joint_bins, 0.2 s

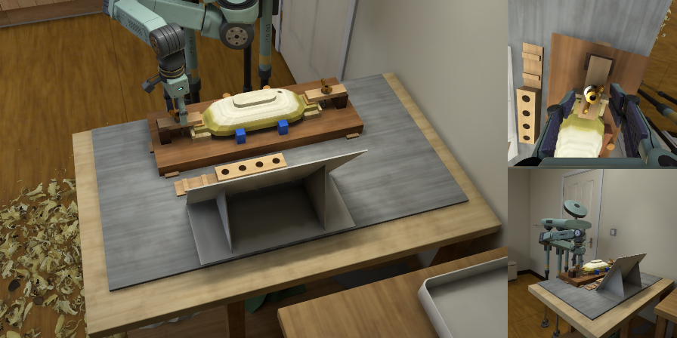R joints 106 105 -67 122 -65 101 98, 499 -246 141, 0 0 -100, -97 -22 0, 57. Torso joints 581. Base. Camera 1520 -328 1120, -60 18 -78, 28 96 1

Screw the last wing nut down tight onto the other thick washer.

129 129 128 129 129 127 38 138 128 128 128 128
